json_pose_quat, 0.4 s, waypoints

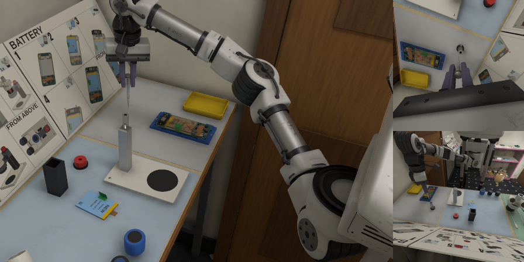R 851 -161 1030, 0 0 -100, 74 67 0, 14. Base. Camera 281 561 1577, 34 -72 -61, -86 -50 10
{"arm": {"position": [0.851, -0.161, 1.030], "rotation": [0.002, -0.406, -0.914, 0.000], "gripper": 0.014}, "base": [0.000, 0.000, 0.000]}

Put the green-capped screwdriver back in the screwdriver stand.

{"arm": {"position": [0.854, -0.153, 1.030], "rotation": [0.002, -0.418, -0.908, 0.000], "gripper": 0.000}}
